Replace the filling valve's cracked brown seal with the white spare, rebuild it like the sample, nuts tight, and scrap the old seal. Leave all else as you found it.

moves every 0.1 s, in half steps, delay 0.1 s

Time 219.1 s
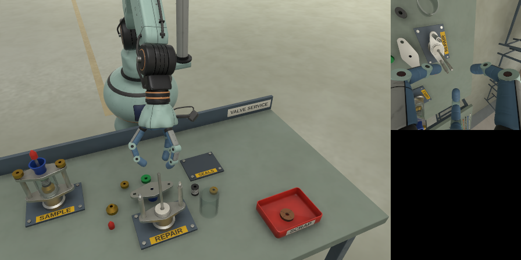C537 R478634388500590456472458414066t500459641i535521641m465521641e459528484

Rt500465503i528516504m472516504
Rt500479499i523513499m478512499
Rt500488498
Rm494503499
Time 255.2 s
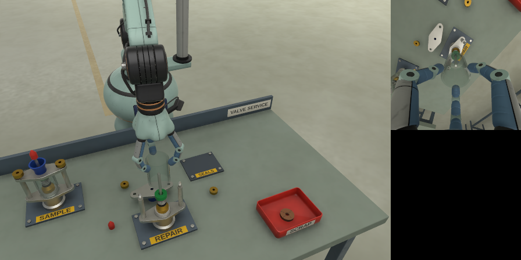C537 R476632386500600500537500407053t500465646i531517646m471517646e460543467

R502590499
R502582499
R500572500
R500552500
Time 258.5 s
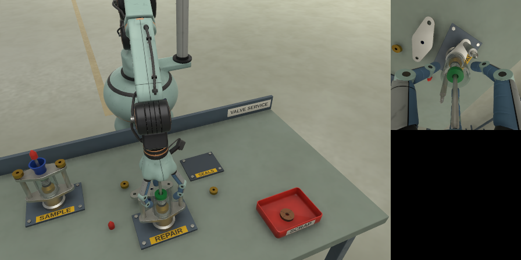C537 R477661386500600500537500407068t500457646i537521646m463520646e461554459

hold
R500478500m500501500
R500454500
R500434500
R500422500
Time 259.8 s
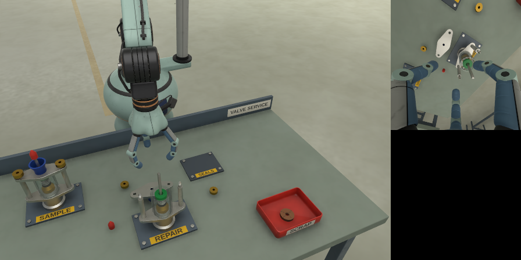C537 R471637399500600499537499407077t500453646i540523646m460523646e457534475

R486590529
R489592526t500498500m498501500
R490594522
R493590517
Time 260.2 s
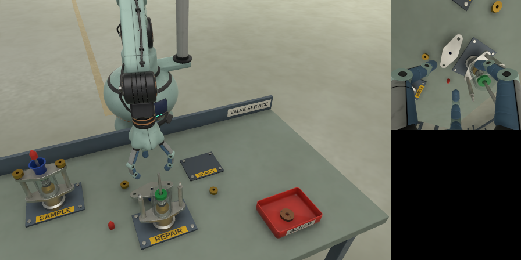C537 R467656406500600500538500407082t500451646i543525646m458524646e457537472

R495578511
R499554504
R499528502
hold
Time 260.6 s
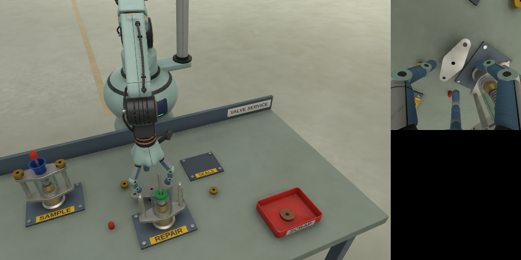C537 R466672409500600500538500407083t500450646i543525646m457524646e458544466

R500500500
hold
hold
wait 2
R500518500
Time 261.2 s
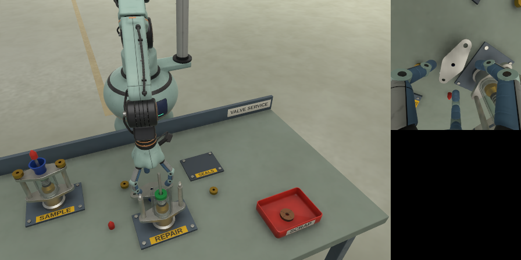C537 R466674409500600500538500407083t500450646i543525646m457524646e458545465

R498536499
R498542501
R498538501500502500500
R499532502
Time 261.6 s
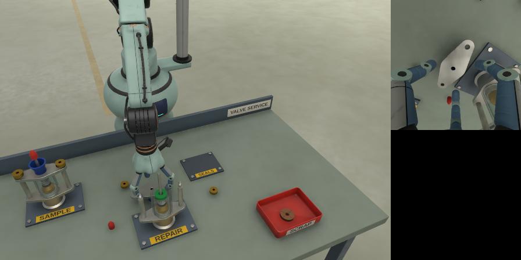C537 R466680409500600500537500407083t500450646i543525646m457524646e458548463

R500524500
R500512500
hold
hold
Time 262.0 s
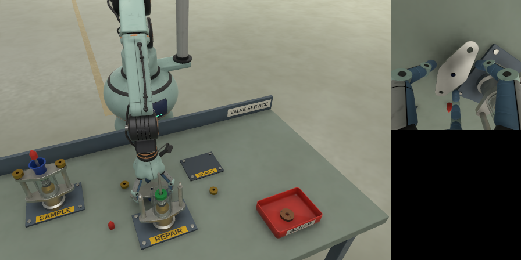C537 R466685409500600500537500407083t500450646i543525646m457524646e458552460

R500500500t500506501i495497501m505497501
Rt500512501i489494501m511494501
Rt500512500
Rt500502499i497498499m503498499
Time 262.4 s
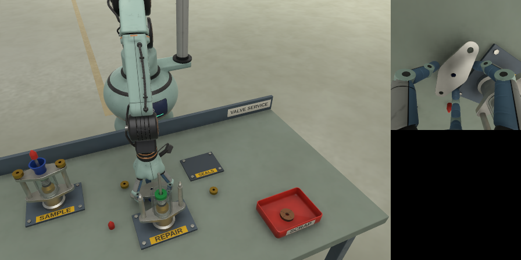C537 R466685409500600500537500407069t500458647i537521647m464521647e458552460

Rt500506498i493495498m507496498
Rt500512497i487491496m513492496
Rt500514497i485490495m515491495
Rt500516496i484489495m514490495
Ri487488496m511489497
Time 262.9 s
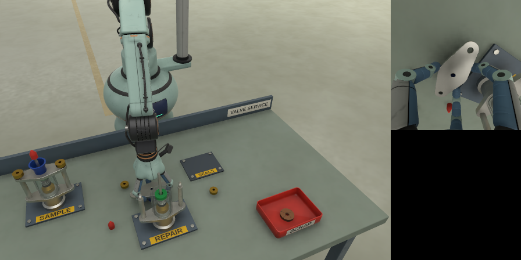C537 R466685409500600500537500407062t500458646i532521646m469520646e458552460

Rt500517496m510489497
Rt500516497i489487496m509489497
R500496500
R500480500
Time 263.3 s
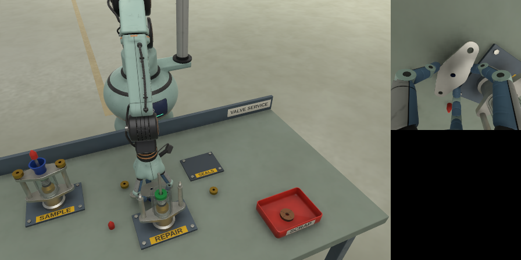C537 R466685409500600500537500407061t500458646i531521646m470519646e458552460

R500458500i490487496m509488496
R500430500
R500406500
R503396497i491486496m509489497
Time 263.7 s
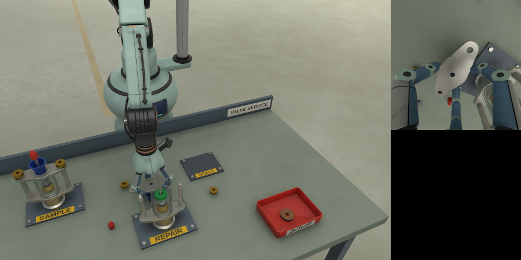C537 R466677409500600500537500407061t500457647i531520646m470518646e458547464

R504396495
R502398494
R502400492m507489497
R506402487
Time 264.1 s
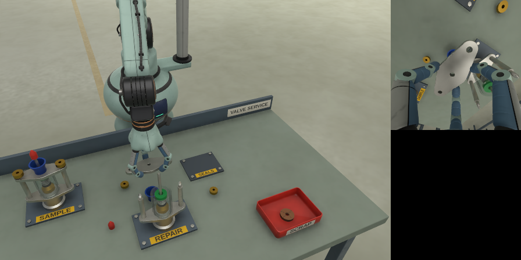C537 R466655408500600500537500407061t500457647i532519646m470518646e456535474

R513408475500498500500
R524426451i492486497m506489497
R532452430
R537478417
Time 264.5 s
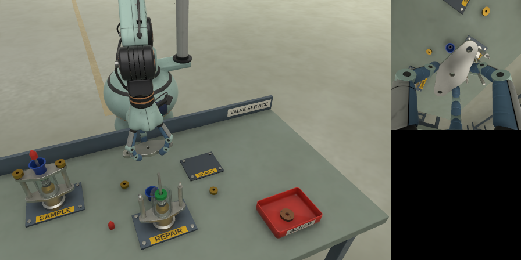C537 R469636402500600500537500407061t500457647i532519646m470518646e456532478

R539498417
R529518439
R516530465m505488497
R506520487
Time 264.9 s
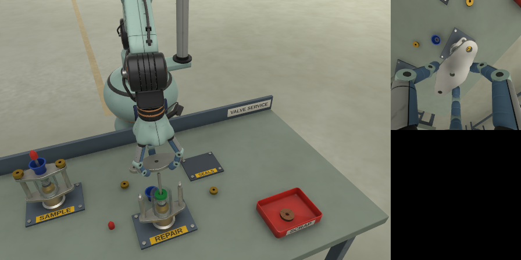C537 R476634387500600500537501407061t500457647i532518646m470518646e460544466

R501506496
hold
R499498502
R499498502
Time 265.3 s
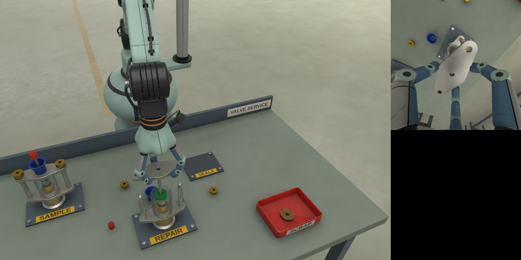C537 R477638384500600500538500407061t500456647i532518646m469517646e460547464

R500500500500498500500
R500504500
R500510500
R500518500
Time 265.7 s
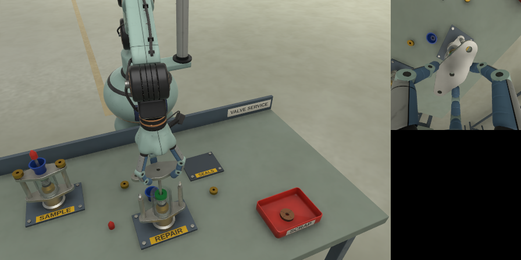C537 R477639384500600500538500408061t500456647i532518646m469517646e460547464

R500530500
R500542500
R500546500
R500542500
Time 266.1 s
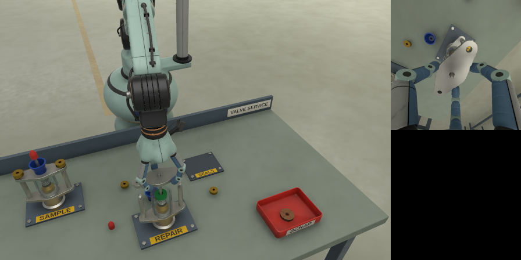C537 R477646384500600500538500408061t500456647i532518646m469517646e461549463

R500532500
R499524502
R499522502
R500520500
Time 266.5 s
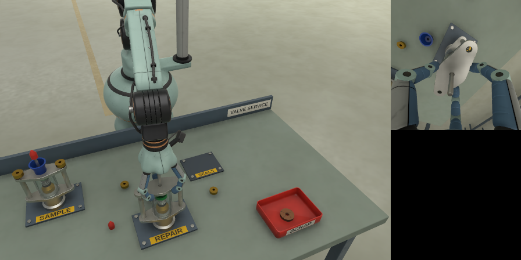C537 R477654384500600500538500408061t500456647i532518646m469517646e461552460

R500512500
hold
hold
hold
